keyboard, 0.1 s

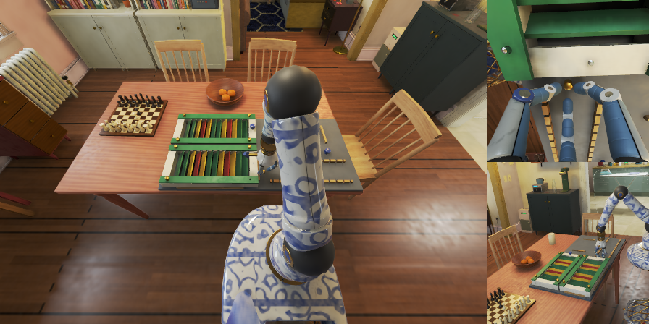R 102 729 427, 0 100 0, 53 0 85, 23, tips 0 -20 146, 17 10 146, -17 10 146. Base. Head 0 57. Camera 783, 0 84 54, 100 0 0

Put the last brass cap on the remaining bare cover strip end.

> f7
